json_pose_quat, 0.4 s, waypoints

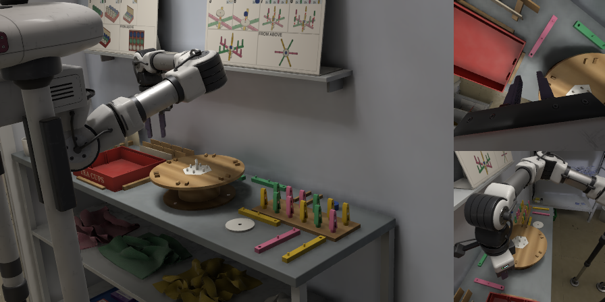R 674 282 154, 2 0 -100, 64 -77 1, 30. Base. Camera -351 -1126 642, 65 70 -31, 71 -70 -7
{"arm": {"position": [0.674, 0.282, 0.154], "rotation": [0.002, 0.941, 0.337, 0.011], "gripper": 0.030}, "base": [0.000, 0.000, 0.000]}

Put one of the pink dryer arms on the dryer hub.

{"arm": {"position": [0.733, 0.279, 0.080], "rotation": [-0.005, 0.999, 0.033, 0.003]}}
